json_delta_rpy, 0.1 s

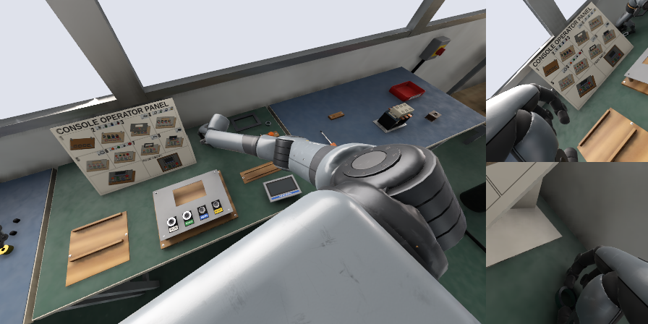R 697 -201 -1, 1 -1 -100, 99 17 1, 13, tips 17 25 108, 26 66 109, 6 44 66, -13 42 58. L 419 393 291, 0 0 -100, -91 42 0, 19, tips 18 -21 108, 26 -70 109, 6 -44 75, -13 -40 67. Base. Head -33 57. Camera 108 -37 714, 46 -29 -84, -54 -84 0

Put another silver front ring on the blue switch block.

{"right": {"position": {"x": -0.2, "y": 0.1, "z": 1.6}, "grip": 0.00}}
